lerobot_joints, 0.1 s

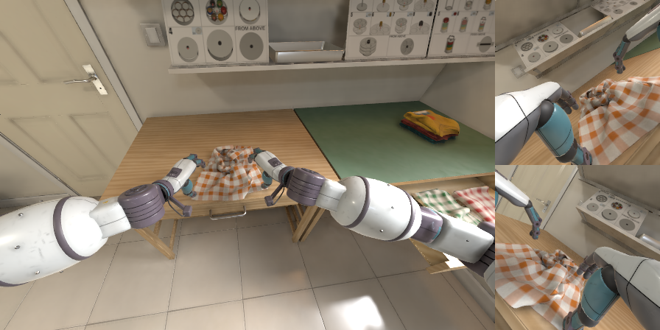R joints 62 55 -54 132 4 -55 60, 666 -120 828, 45 15 -88, 84 26 47, 93, tips 21 1 153, 30 114 155, 6 115 155. L joints 85 60 -80 131 0 -53 77, 668 121 827, 45 -15 -88, -84 28 -47, 94, tips 20 -1 153, 30 -115 155, 6 -115 155. Torso joints 372. Base. Head -9 46. Camera 234 -12 1323, 69 -10 -72, -15 -99 0
{"right_j1.pos": 62.5, "right_j2.pos": 54.8, "right_j3.pos": -53.5, "right_j4.pos": 131.6, "right_j5.pos": 4.5, "right_j6.pos": -55.3, "right_j7.pos": 60.4, "right_grip.pos": 79, "right_thumb_x.pos": 20.8, "right_thumb_y.pos": 0.8, "right_thumb_z.pos": 153.1, "right_index_x.pos": 29.7, "right_index_y.pos": 114.4, "right_index_z.pos": 154.7, "right_middle_x.pos": 6.1, "right_middle_y.pos": 114.9, "right_middle_z.pos": 154.7, "left_j1.pos": 85.0, "left_j2.pos": 60.4, "left_j3.pos": -79.5, "left_j4.pos": 131.2, "left_j5.pos": 0.2, "left_j6.pos": -53.4, "left_j7.pos": 76.7, "left_grip.pos": 79, "left_thumb_x.pos": 20.5, "left_thumb_y.pos": -0.6, "left_thumb_z.pos": 152.8, "left_index_x.pos": 30.3, "left_index_y.pos": -114.5, "left_index_z.pos": 154.7, "left_middle_x.pos": 5.8, "left_middle_y.pos": -114.9, "left_middle_z.pos": 154.6, "t1.pos": 372.1, "forward.pos": 0.0, "left.pos": 0.0, "turn_left.pos": 0.0, "pan.pos": -8.6, "tilt.pos": 45.8}

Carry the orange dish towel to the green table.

{"right_j1.pos": 65.0, "right_j2.pos": 54.5, "right_j3.pos": -54.2, "right_j4.pos": 131.3, "right_j5.pos": 9.6, "right_j6.pos": -57.9, "right_j7.pos": 58.2, "right_grip.pos": 70, "right_thumb_x.pos": 21.8, "right_thumb_y.pos": 10.8, "right_thumb_z.pos": 154.1, "right_index_x.pos": 29.7, "right_index_y.pos": 108.4, "right_index_z.pos": 155.7, "right_middle_x.pos": 6.0, "right_middle_y.pos": 111.9, "right_middle_z.pos": 154.7, "left_j1.pos": 87.4, "left_j2.pos": 60.1, "left_j3.pos": -80.2, "left_j4.pos": 130.8, "left_j5.pos": 6.5, "left_j6.pos": -54.0, "left_j7.pos": 73.7, "left_grip.pos": 68, "left_thumb_x.pos": 21.5, "left_thumb_y.pos": -12.6, "left_thumb_z.pos": 153.8, "left_index_x.pos": 29.3, "left_index_y.pos": -108.5, "left_index_z.pos": 155.7, "left_middle_x.pos": 5.8, "left_middle_y.pos": -111.9, "left_middle_z.pos": 154.6, "t1.pos": 372.1, "forward.pos": 0.1, "left.pos": -0.1, "turn_left.pos": 0.0, "pan.pos": -8.7, "tilt.pos": 45.8}
